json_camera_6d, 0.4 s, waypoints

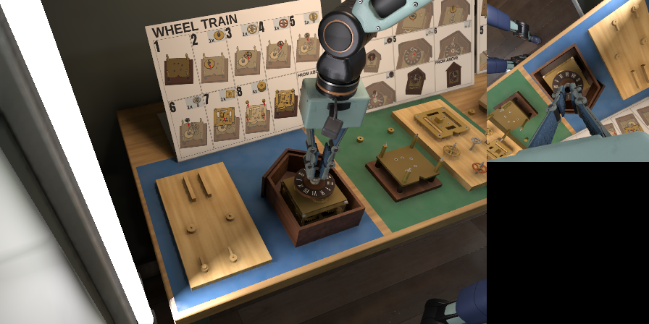R 140 11 735, -2 70 72, -100 4 -6, 12. Camera 1511, 2 -70 -72
{"arm": {"position": [0.140, 0.011, 0.735], "rotation": [0.071, 0.715, -0.695, -0.997, 0.038, -0.063], "gripper": 0.012}}

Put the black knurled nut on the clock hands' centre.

{"arm": {"position": [0.141, 0.009, 0.735], "rotation": [-0.697, 0.507, -0.507, -0.717, -0.515, 0.471], "gripper": 0.000}}
